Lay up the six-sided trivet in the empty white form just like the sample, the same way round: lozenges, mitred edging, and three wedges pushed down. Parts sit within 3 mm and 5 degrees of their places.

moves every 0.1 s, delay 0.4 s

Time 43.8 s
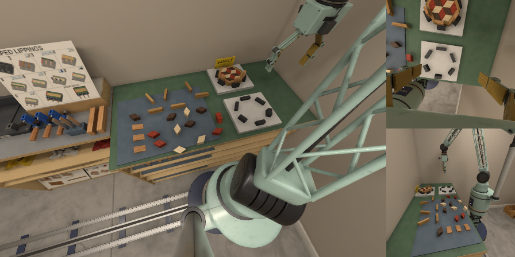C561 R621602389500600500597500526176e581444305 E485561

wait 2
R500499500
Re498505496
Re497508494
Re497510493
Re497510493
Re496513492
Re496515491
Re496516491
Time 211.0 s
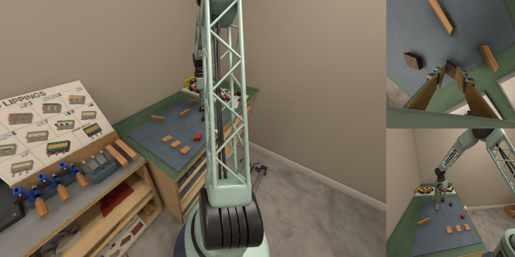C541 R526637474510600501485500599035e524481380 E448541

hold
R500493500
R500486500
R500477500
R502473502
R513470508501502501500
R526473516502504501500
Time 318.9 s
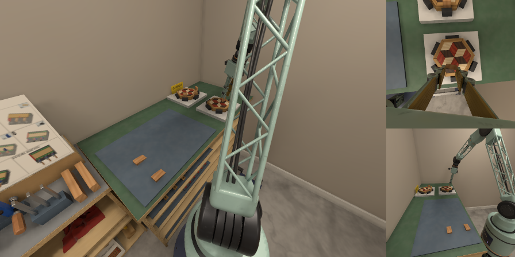C541 R567611468490597522583496555035e552464354 E448541

R490504488503517502500
R491505488504517502500
R491508489504517502500
R492509490504517502500
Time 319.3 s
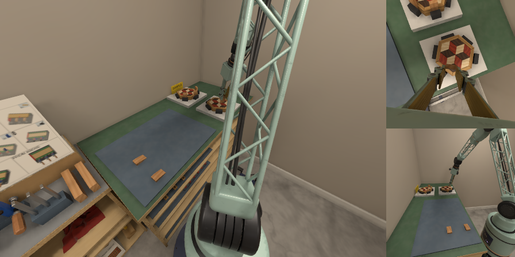C541 R563612463496596528594494533035e547459346 E448541

R494510492504516502500
R496511494504514502500
R498509498503510502500
R499505500502505501500
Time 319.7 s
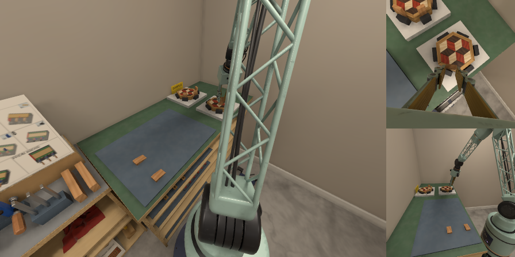C541 R559615458501594535600496506035e543456341 E448541

R500503500500502501500
hold
R501500500500500500500
hold
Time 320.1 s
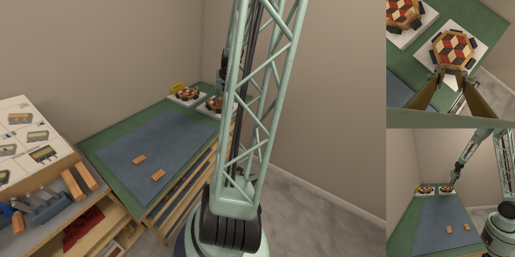C541 R558619456505591540599500488035e541456341 E448541

R500500499
hold
hold
hold
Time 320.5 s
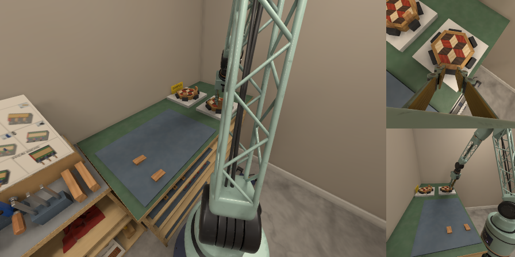C541 R558619456505591540599500487035e541456341 E448541

R500504500
R499509499500501500500
R499512499
R500511499
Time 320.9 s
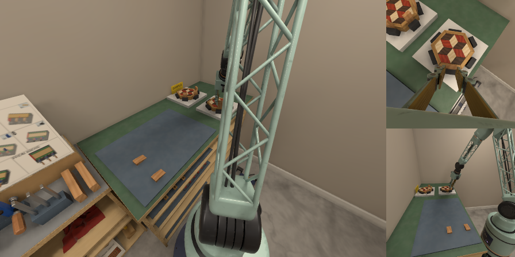C541 R558619456505591540599500487035e541456341 E448541

R501510500
R500508500
R500506500
R500505500
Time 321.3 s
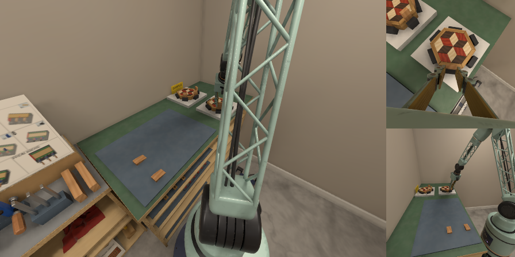C541 R558624455506591540599500486035e542458344 E448541

hold
hold
hold
R500501499499500500514
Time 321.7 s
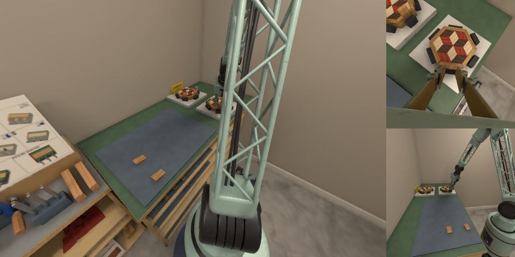C541 R558627456506591541599500486035e542459346 E448541

hold
hold
hold
R500494501
R501485504501500500500
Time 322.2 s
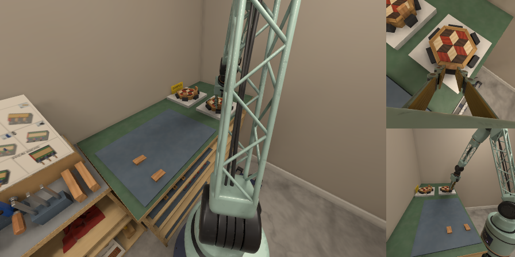C541 R558627456506591540599500486047e542459347 E448541

R501481507
R502484512
R502489514
R502493511
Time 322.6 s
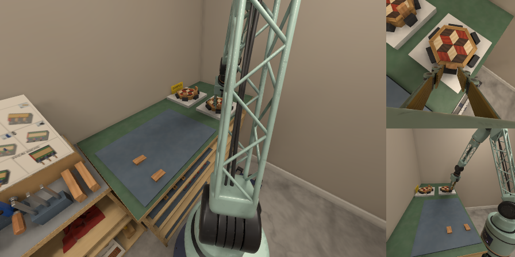C541 R558625456506591540599500486049e542458345 E448541

R501497507
hold
R500500501
R500499500500500500464
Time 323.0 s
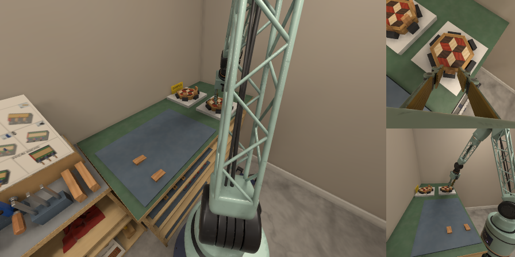C541 R559619461506591541599500486049e542458344 E448541

hold
R500500500
hold
hold
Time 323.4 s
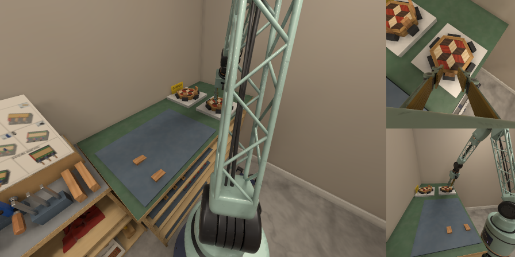C541 R559618462506591541599500486049e542458345 E448541

hold
R500501500
R500503500
R500506500
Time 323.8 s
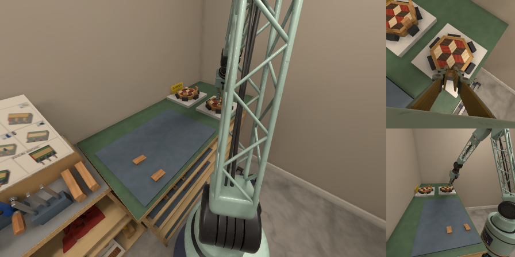C541 R559618462506591541599500486013e542458345 E448541

R500507500
R500506500
R500503500
R500502500
hold
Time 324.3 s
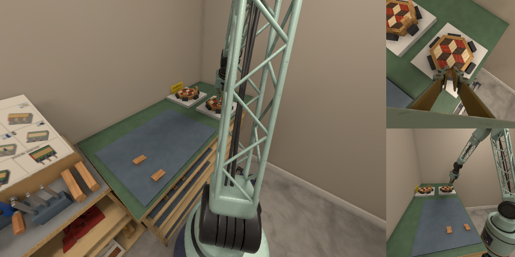C541 R559620462506591540599500486013e542459346 E448541

hold
hold
R500493500
R500487500500501500500
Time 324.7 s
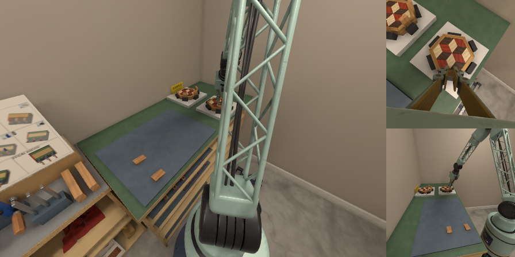C541 R559622462506591541599500486013e542459347 E448541

R500483504499504502500
R500484510497507504500
R502489516495511505500
R503494522495515506500
